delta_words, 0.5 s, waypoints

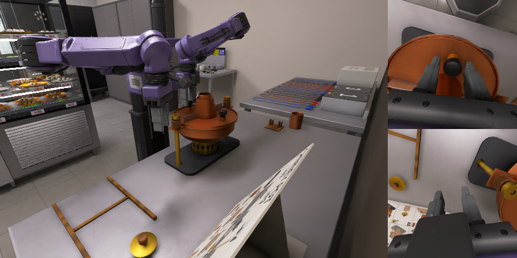R -101 234 552, 0 100 0, 25 0 97, 32. L -25 242 817, 0 100 -1, 61 1 80, 42. Base. Camera 455, -1 41 91, 100 2 0

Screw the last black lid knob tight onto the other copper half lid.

R right 0 L up 1 ccw 67 tipleft 1 B500500500
